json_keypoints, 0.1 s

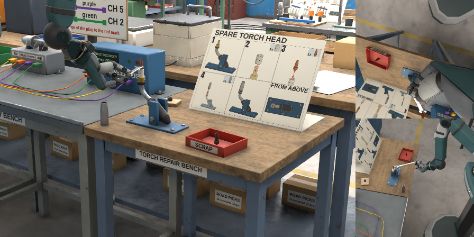R 440 -276 192, 78 -63 -8, 1 14 -99, 0, tips 15 38 123, 18 46 123, 6 45 63. Base. Camera -999 -1063 582, 87 38 -30, 40 -92 1
{"arm": {"points": [346.5, -200.5, 201.8, 439.6, -277.0, 202.1, 439.8, -274.2, 182.3], "thumb": [15.2, 37.6, 122.6], "index": [17.7, 46.4, 123.4], "middle": [6.3, 45.2, 62.7]}, "base": [0.0, 0.0, 0.000]}

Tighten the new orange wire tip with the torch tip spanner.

{"arm": {"points": [342.0, -203.8, 198.9, 434.4, -281.0, 200.1, 434.8, -278.2, 180.3], "thumb": [26.0, 66.5, 108.6], "index": [23.5, 19.4, 105.8], "middle": [6.3, 45.3, 62.7]}, "base": [0.1, 0.0, 0.000]}
